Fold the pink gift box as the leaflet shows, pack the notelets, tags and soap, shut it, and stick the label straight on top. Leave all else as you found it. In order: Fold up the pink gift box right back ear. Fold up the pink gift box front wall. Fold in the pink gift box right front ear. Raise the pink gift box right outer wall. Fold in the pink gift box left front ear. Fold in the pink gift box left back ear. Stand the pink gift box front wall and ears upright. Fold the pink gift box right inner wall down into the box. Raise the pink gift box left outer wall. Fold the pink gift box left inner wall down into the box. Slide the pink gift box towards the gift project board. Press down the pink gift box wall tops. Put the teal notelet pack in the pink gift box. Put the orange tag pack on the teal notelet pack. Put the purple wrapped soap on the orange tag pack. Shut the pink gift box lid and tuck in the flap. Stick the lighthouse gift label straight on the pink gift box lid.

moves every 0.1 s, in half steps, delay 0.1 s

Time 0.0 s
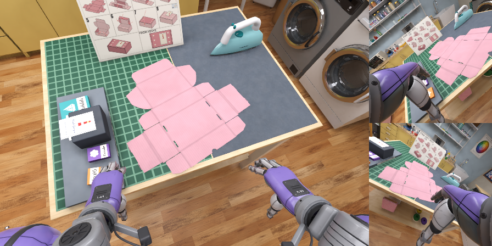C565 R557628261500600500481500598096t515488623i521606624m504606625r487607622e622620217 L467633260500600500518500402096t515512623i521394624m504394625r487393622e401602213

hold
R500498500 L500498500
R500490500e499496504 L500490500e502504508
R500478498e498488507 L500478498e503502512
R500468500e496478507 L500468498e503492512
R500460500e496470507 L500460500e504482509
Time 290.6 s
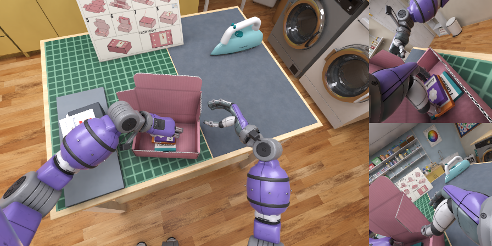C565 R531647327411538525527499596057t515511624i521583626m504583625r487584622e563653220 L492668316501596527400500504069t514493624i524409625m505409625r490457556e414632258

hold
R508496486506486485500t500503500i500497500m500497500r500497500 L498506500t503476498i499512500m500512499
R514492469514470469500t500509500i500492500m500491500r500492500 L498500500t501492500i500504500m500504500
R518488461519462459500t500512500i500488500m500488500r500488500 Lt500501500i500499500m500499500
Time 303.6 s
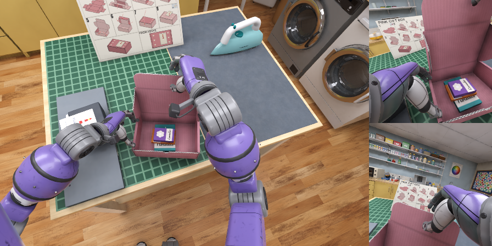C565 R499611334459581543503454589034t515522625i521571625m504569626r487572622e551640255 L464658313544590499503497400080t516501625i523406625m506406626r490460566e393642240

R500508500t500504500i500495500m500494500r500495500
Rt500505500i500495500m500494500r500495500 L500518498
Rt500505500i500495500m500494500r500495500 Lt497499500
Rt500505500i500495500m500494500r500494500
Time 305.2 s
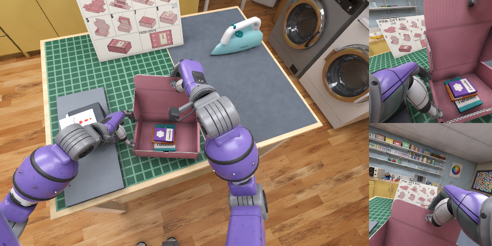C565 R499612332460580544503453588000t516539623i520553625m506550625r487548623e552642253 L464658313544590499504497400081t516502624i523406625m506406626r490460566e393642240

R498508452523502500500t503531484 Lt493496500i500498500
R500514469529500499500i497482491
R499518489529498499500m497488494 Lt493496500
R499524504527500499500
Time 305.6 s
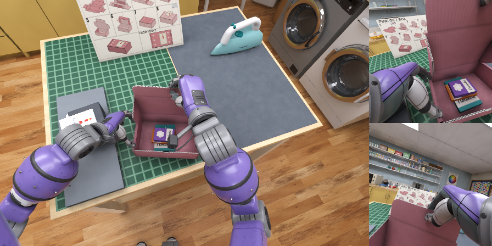C565 R499613325460572557503439579000t517539623i522553625m508550625r488548622e554648244 L464658313544590499504497400080t516501624i524405626m506406626r490460566e393642240

R498536516525500498500 Lt492496500
R499548529525500498500
R500560539525502498500
R500572548523502498500 Li499501500
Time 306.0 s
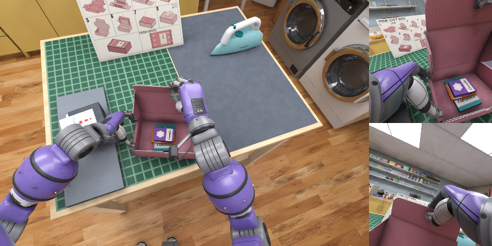C565 R499615328460558571502423564000t518544622i522556626m509553627r488550623e554653233 L464658313544590498504496400080t516500624i524404625m506406626r490460566e393642240

R499580551521502497500
R500578549523500500500
R500574548516500500500t503531484i498483492m496486493r501489495 Lt492497500
R501572546510500501500t504533483i498485493
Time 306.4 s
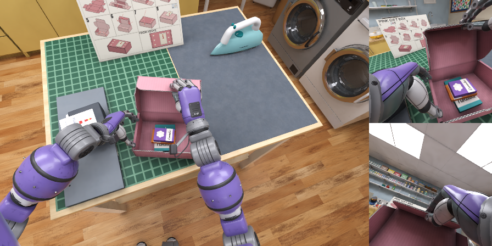C565 R499627338461542582501411546000t516539624i521551624m509554627r487555625e548658226 L464658313544590499504497400080t516501624i523405625m506406626r490460566e393642240

R500568541 Lt491497500
R501564535 Li500501499
R501556527r503486494 Lt491496499
R501550521t504531483i498482491r503487494 Lt497496500i500501500m500501499
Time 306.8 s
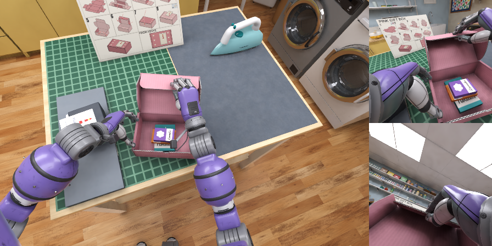C565 R500636346462539584500409542000t515540624i521552625m507555627r485556625e544659228 L464658313544590498504496400082t514504624i524407625m506406626r490460566e393642240

R498532510 Lt500489501i500503501m500504500r500500498
R497524503 Lt501490501i500502501m500503500r500500497
Lt500492501m500501500
Rt505532483m498485492r503489495 Lt500493501i499500500m500499500r500500497
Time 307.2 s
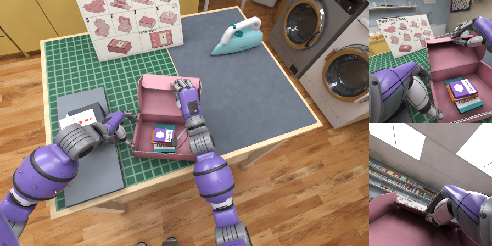C565 R500638347462539584501410543000t515539624i523551625m507554627r485556624e543659229 L464658313544590499503497400080t516503624i525407625m506409625r490460563e393642240

Lt499494501m500498500r500499498
Lt499495501r500500499
R495516497r502490496 L502518499r500500501
Li499499500m500499500r500500502
Lt499495501r500500502
hold
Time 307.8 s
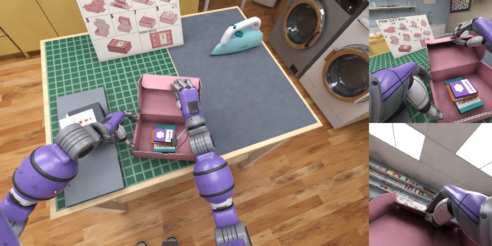C565 R500638347462539584501410543000t516539624i523551625m509554627r487556624e543659229 L464658313544590499503497400082t516504624i524407625m506407625r490459564e393642240

Lt500496500
Lt500495500
Lt500494501i499500500
hold
Lt499495501
Li499499500
R495510497491500502500t504525488i496486493m496489494r501493497
R494478490483500502500t501509497i498496498m498496498r500498499
R495442480475498502500t500499500i502500500m501500500r500501500 Lt499496501r500500501
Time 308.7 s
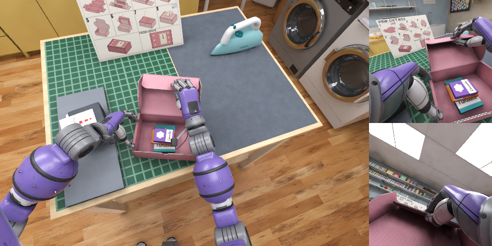C565 R500638347462540584501410543000t516539624i522552625m509554627r487556624e543659229 L464658313544590499503497400082t516504624i524407625m506407625r490459564e393642240

R497430470470498503500t501499500i504501500m502501500
R496436466468500502500t501498500i501502500m502502500r500503500
R495440462467500502500t500498500i501502500m501503500r500503500 Lt500495500
R496444458467500502500t500495500i500506500m500507500r501508499 Lt500492501i499501501m500501500r500500499
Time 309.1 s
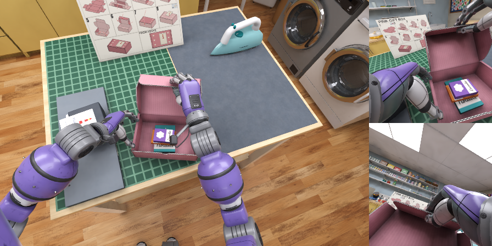C565 R499624340461556573502421562003t515537624i523554625m510556627r487558624e552654235 L464658313544590499503497400082t516504624i524407625m506407625r490459565e393642240

R498452458467500502500t500490500i501512500m498510499r501511499 Lt500491501i499502500m500502500r500500497
R499452456464500503500t500485500i499517500m497514499r501514499e520462551 Lt499492501i499501500m500501500
R500458461465500501500t500483500i499518501m498514499r500515499 Lt499493501r500500497
R497462464465498501500t500483500i498517500m497515499 Lt499494501r500500499
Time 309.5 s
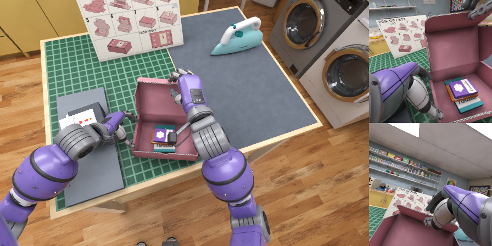C565 R499616331460569560504436577023t515528624i524565625m508566626r488569623e554649242 L464658313544590499503497400081t516503624i524407625m506408625r490459562e393642240

R482476491467496508500t500489500i498511500m497512499r500509499 Lt499495501i499500500m500499500
R464486518467496516500 Lr500500501
R454494534468496521500m499503500 Lr500500502
R451492537468494521500 Lm500499500
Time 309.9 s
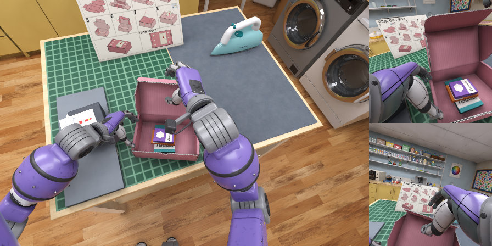C565 R493610328453579538506459591055t515512624i521582625m504582625r488582622e549640257 L464658313544590499503497400081t516504624i524407625m506407625r490459562e393642240

R459494537468494519500
R467496539468496519500 Lt499494500m500501500
R482502547470496519500 Lt500493501i499501500m500501500r500500499
R497504553470496521500
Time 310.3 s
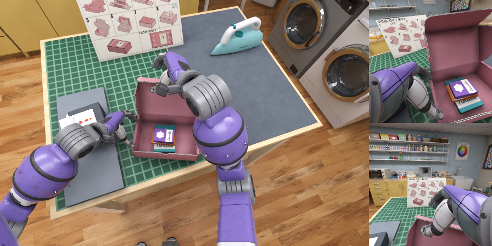C565 R485608335441578518506482598056t515511624i521582625m504582625r488583622e540634266 L464658313544590499503497400081t516504624i524407625m506407625r490459563e393642240

R506506555470496521500 Li499500500
R505506551470496519500 Lt499494501m500499500
R504506534481498511500 Lt499495500r500500501
hold
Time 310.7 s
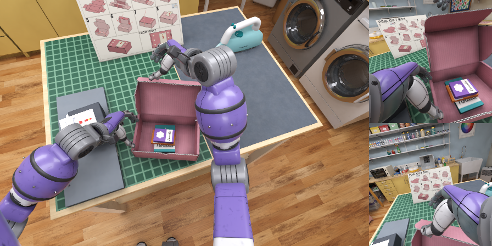C565 R485609345430571499504505600056t515511624i521582625m504582625r488583622e536628271 L464658313544590499503497400081t516503624i524407625m506407625r490459562e393642240

hold
Lt499496501r500500501
hold
Li499500500r500500501
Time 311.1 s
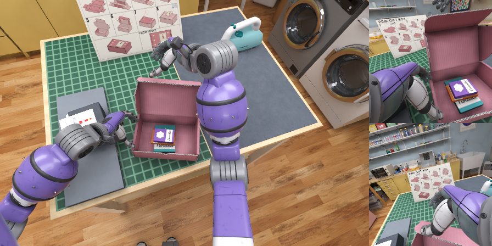C565 R485609345429571499504505600056t515511624i521582625m504582625r488583622e536628271 L464658313544590499503497400082t516504624i524407625m506407625r490459563e393642240

R501502504 Lr500500501
R501502504500500502500
hold
hold
Lr500500501
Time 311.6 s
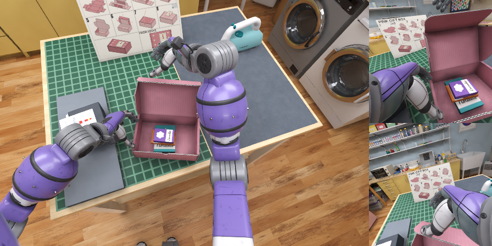C565 R485609345429570499504505600056t515511624i521582625m504582625r488583622e536628271 L464658313544590499503497400082t516504624i524407625m506407625r490459564e393642240

Lm500499500
R502510509500502500500 L502520499
R505526520500504500500 L502522499
R507538522 L502524499
R505536514500502500500
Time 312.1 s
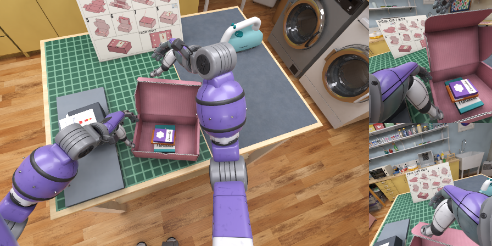C565 R486613348429570500505505600056t515511624i521582625m504582625r488583622e536629270 L464658313544590499503497400082t516504624i524408625m506406625r490459565e393642240

R501528496
R498522475
R497518456 Lt499495501r500500499
R497516441
